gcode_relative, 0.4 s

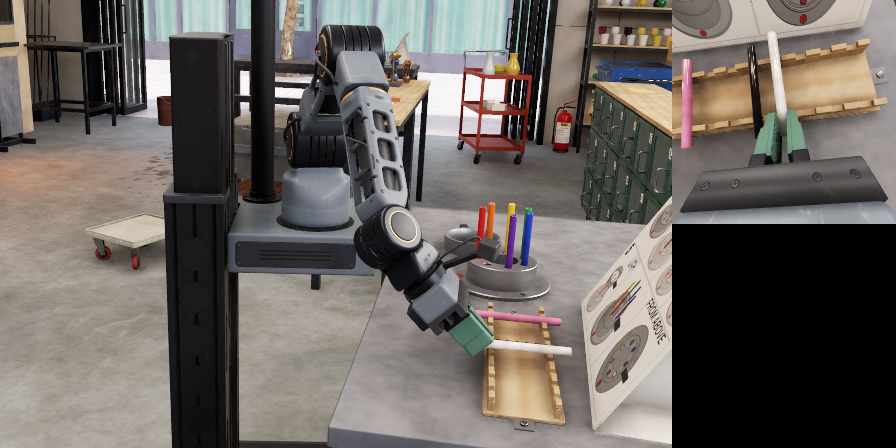R 287 -533 895, 69 -16 -71, -21 -98 1, 11. Base. Camera 60 -1481 1330, 3 96 -28, 100 -2 3

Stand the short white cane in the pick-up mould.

G91 G1 X1.4 Y5.3 Z41.5 A-9.8 B1.8 C7.6 S0.0
